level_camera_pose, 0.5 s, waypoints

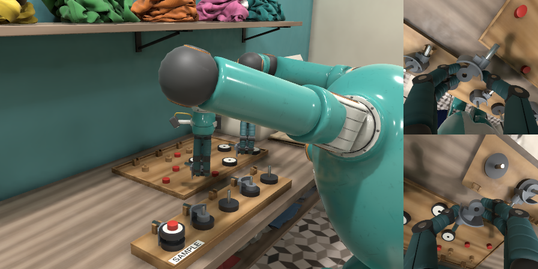R 133 361 1039, 0 100 1, -10 1 -100, 34, tips 0 -26 145, 12 25 146, -12 26 147. L 6 361 881, 0 100 1, 9 -1 100, 33, tips 0 25 145, 12 -25 147, -12 -25 146. Base. Camera 468, 0 30 95, 100 -1 0
R533590510500600501490501400034t500500500i500500500m500500500 L502590470500600501509499600033t500500500i500500500m500500500 B500500500

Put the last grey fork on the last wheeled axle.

R534590508500600500491500400019t500514496i500489497m500487497 L502590468500600500509500600018t500485495i500513496m500512497
